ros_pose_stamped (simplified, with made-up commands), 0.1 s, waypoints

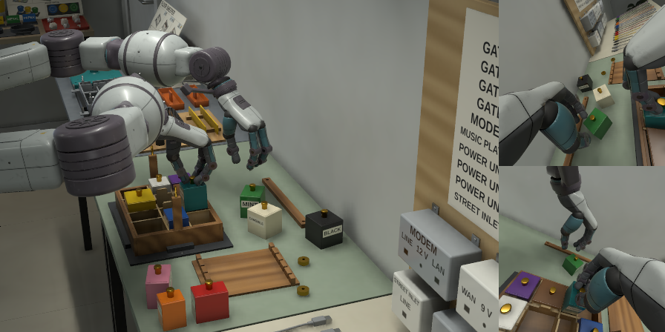R 734 -39 988, 3 9 -100, 99 -17 1, 6, tips 21 45 153, 34 70 155, 9 73 154. L 889 20 984, 0 1 -100, -59 81 1, 31, tips 21 -32 153, 34 -83 155, 9 -84 155. Base. Camera 364 -1605 1708, 29 87 -40, 95 -32 -2
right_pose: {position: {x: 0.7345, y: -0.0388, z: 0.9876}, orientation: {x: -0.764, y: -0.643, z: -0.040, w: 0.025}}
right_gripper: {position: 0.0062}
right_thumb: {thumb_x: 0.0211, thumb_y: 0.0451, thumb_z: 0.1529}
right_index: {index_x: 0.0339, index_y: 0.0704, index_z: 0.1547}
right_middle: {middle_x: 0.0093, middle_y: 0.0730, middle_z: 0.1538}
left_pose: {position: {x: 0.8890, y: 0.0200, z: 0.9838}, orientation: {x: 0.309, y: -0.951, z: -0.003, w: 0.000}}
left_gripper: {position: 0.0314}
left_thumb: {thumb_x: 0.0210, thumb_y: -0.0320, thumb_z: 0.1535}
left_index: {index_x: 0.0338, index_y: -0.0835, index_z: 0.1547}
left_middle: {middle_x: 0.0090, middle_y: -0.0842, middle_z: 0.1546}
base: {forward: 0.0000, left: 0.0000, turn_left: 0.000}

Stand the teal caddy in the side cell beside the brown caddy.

right_pose: {position: {x: 0.7346, y: -0.0381, z: 0.9796}, orientation: {x: -0.764, y: -0.644, z: -0.035, w: 0.021}}
right_gripper: {position: 0.0000}
right_thumb: {thumb_x: 0.0222, thumb_y: 0.0480, thumb_z: 0.1518}
right_index: {index_x: 0.0331, index_y: 0.0680, index_z: 0.1539}
right_middle: {middle_x: 0.0093, middle_y: 0.0717, middle_z: 0.1532}
left_pose: {position: {x: 0.8896, y: 0.0209, z: 0.9837}, orientation: {x: 0.311, y: -0.950, z: -0.004, w: 0.001}}
left_gripper: {position: 0.0315}
left_thumb: {thumb_x: 0.0211, thumb_y: -0.0316, thumb_z: 0.1535}
left_index: {index_x: 0.0339, index_y: -0.0834, index_z: 0.1547}
left_middle: {middle_x: 0.0090, middle_y: -0.0844, middle_z: 0.1546}
base: {forward: -0.0003, left: 0.0001, turn_left: 0.000}
